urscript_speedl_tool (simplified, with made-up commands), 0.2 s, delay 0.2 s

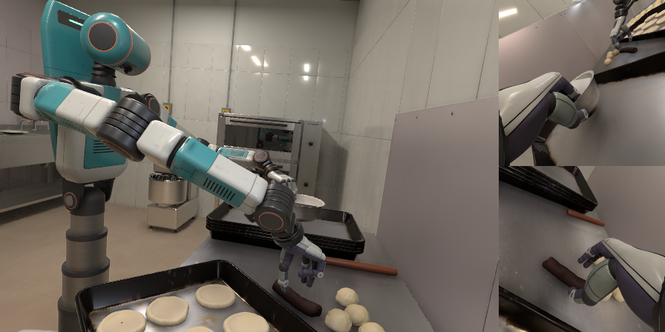R 141 348 648, 0 100 1, 81 0 59, 53, tips 15 14 122, 24 82 123, 6 81 123, -9 32 79, -18 32 70. L 158 282 1121, 23 91 -34, -52 41 75, 0, tips 14 -42 121, 19 -57 121, 5 -52 122, -12 -52 119, -27 -65 107. Camera 399, 1 14 99, 100 -9 0

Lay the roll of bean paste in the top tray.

right: speedl(in_tool([0.000, 0.000, 0.000, 0.00, 0.00, 0.00]), a=5)
right: rq_move(110)
right: set_thumb([0.000, 0.000, 0.000])
right: set_index([0.000, 0.000, 0.000])
right: set_middle([0.000, 0.000, 0.000])
right: set_ring([0.000, 0.000, 0.000])
right: set_little([0.000, 0.000, 0.000])
left: speedl(in_tool([-0.002, 0.030, 0.069, 0.01, -0.01, 0.01]), a=5)
left: rq_move(255)
left: set_thumb([0.006, -0.002, -0.001])
left: set_index([0.000, 0.000, 0.000])
left: set_middle([0.000, 0.000, 0.000])
left: set_ring([0.000, 0.000, 0.000])
left: set_little([0.000, 0.000, 0.000])
